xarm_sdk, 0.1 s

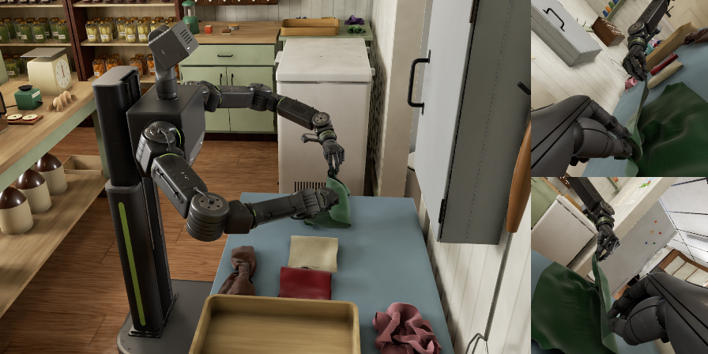R 551 -104 838, 19 42 -88, 35 81 47, 0, tips 13 38 102, 19 47 105, 4 44 104, -8 36 47, -19 35 43. L 567 140 838, 16 -44 -88, -29 84 -47, 0, tips 12 -35 106, 22 -43 106, 2 -39 106, -8 -36 47, -18 -35 43. Base. Camera 561 -1469 1675, -13 87 -47, 99 13 -3
right.set_servo_cartesian([550.6, -104.4, 837.7, 152.2, 0.4, 156.2])
right.set_gripper_position(0)
right.move_thumb(13.4, 38.3, 102.4)
right.move_index(19.4, 46.8, 104.9)
right.move_middle(4.4, 44.1, 104.0)
right.move_ring(-8.3, 36.1, 47.2)
right.move_little(-18.6, 35.5, 43.1)
left.set_servo_cartesian([567.2, 139.5, 838.1, -152.0, 0.4, -160.8])
left.set_gripper_position(0)
left.move_thumb(12.1, -35.4, 105.6)
left.move_index(21.7, -43.0, 105.8)
left.move_middle(1.8, -39.3, 106.4)
left.move_ring(-8.5, -35.7, 46.6)
left.move_little(-18.4, -35.3, 42.7)
base.move(0.0, 0.0, 0.0)

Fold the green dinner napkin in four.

right.set_servo_cartesian([528.2, -101.1, 824.6, 152.2, 0.4, 160.2])
right.move_thumb(13.6, 43.1, 100.5)
right.move_index(19.1, 42.5, 103.7)
right.move_middle(5.2, 42.4, 102.7)
right.move_ring(-8.4, 36.3, 47.3)
right.move_little(-17.9, 35.2, 43.5)
left.set_servo_cartesian([545.1, 143.5, 824.7, -152.0, 0.3, -162.8])
left.set_gripper_position(2)
left.move_thumb(13.4, -52.6, 100.2)
left.move_index(17.8, -34.7, 102.7)
left.move_middle(3.8, -31.9, 102.2)
left.move_ring(-9.0, -35.2, 47.1)
left.move_little(-18.0, -35.3, 42.7)
base.move(0.1, 0.0, 0.0)
